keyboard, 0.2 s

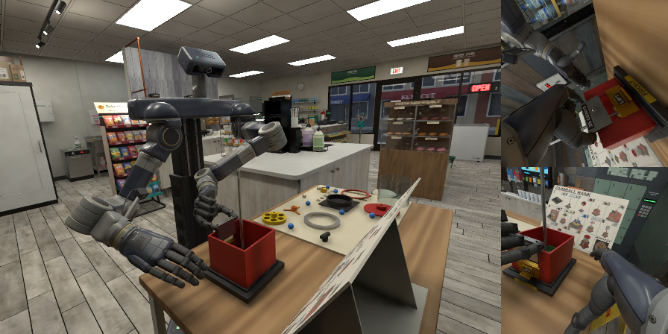R -170 339 467, 46 85 25, 78 -26 -57, 96, tips 15 -33 110, 21 126 110, 4 127 112, -12 127 108, -30 122 87. L -84 283 581, 76 24 -61, 62 1 78, 41, tips 13 -8 124, 13 -84 125, 6 -45 63, -10 -43 56, -22 -42 51. Base. Camera 1314, -1 22 98, 100 4 0

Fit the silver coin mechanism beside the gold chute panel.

L> thumb 0 12 1 index -1 -13 1
